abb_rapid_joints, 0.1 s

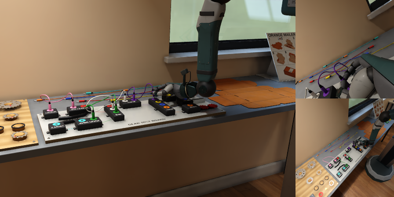R joints 52 102 80 -75 83, 438 -433 58, 92 -22 -31, -26 -96 -8, 0, tips 19 37 105, 19 55 108, 6 44 63. Torso joints 897. Base. Camera 873 693 426, -33 -89 -31, -94 34 2
MoveAbsJ [52.4,102.0,80.2,-75.2,82.7], vmax, fine, tool0;
g_MoveTo 0.0;
Set_thumb [18.7,37.2,105.0];
Set_index [19.2,54.7,107.6];
Set_middle [6.3,44.5,63.0];
Set_torso [897.1];
Set_base [0.0,0.0,0.0];

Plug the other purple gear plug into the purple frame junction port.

MoveAbsJ [52.6,101.2,81.9,-74.1,81.1], vmax, fine, tool0;
g_MoveTo 0.6;
Set_thumb [19.7,53.7,94.6];
Set_index [22.2,38.0,95.7];
Set_middle [6.3,44.1,63.3];
